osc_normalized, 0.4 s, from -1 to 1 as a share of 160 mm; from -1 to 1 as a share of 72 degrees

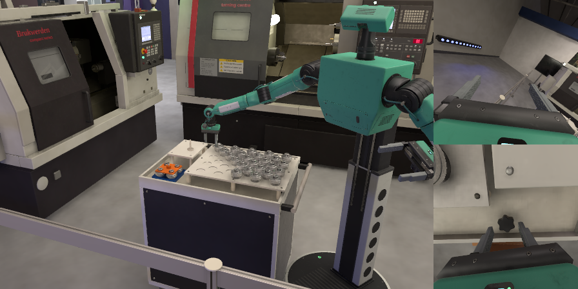R 270 -877 56, 0 0 -100, 70 -72 0, 56. L 487 452 501, 90 -43 -7, -39 -87 31, 110. Base. Camera 1451 994 973, -50 -77 -39, -84 55 0

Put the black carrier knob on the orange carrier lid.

[0.010, 0.006, -0.177, 0.002, 0.000, 0.007, -0.01, 0.000, 0.000, 0.000, 0.000, 0.000, 0.000, -1.00, 0.000, 0.000, 0.000]
